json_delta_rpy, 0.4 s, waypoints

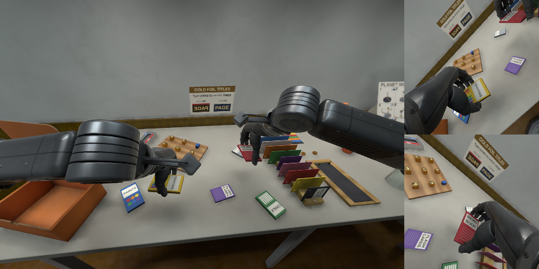R 528 -162 143, 0 0 -100, 100 9 0, 81, tips 15 -5 125, 21 91 125, 4 92 125, -12 87 122, -27 87 110. L 412 89 134, 0 0 -100, -99 14 0, 48, tips 16 -14 124, 21 -78 125, 4 -77 125, -12 -76 121, -27 -74 109. Base. Camera 181 0 447, 82 -1 -57, -1 -100 0

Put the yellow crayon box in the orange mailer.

{"right": {"position": {"x": 0.6, "y": -1.2, "z": -0.5}, "rotation": {"roll": 0.1, "pitch": 0.0, "yaw": 0.0}, "grip": 0.69, "thumb": {"thumb_x": 0.4, "thumb_y": 7.9, "thumb_z": 1.3}, "index": {"index_x": -0.6, "index_y": -6.0, "index_z": -0.1}, "middle": {"middle_x": 0.0, "middle_y": -1.8, "middle_z": -0.5}, "ring": {"ring_x": 0.0, "ring_y": -0.3, "ring_z": 0.0}, "little": {"little_x": 0.1, "little_y": 0.9, "little_z": -0.3}}, "left": {"position": {"x": 0.6, "y": -1.1, "z": -0.1}, "rotation": {"roll": 0.0, "pitch": 0.3, "yaw": 0.4}, "grip": 0.35, "thumb": {"thumb_x": 0.3, "thumb_y": -12.2, "thumb_z": -1.2}, "index": {"index_x": -0.1, "index_y": 6.2, "index_z": -0.8}, "middle": {"middle_x": 0.1, "middle_y": 4.7, "middle_z": -1.0}, "ring": {"ring_x": 0.1, "ring_y": 0.9, "ring_z": 0.2}, "little": {"little_x": 0.1, "little_y": -0.8, "little_z": 0.0}}, "base": {"forward": -33.1, "left": 122.3, "turn_left": -2.6}}
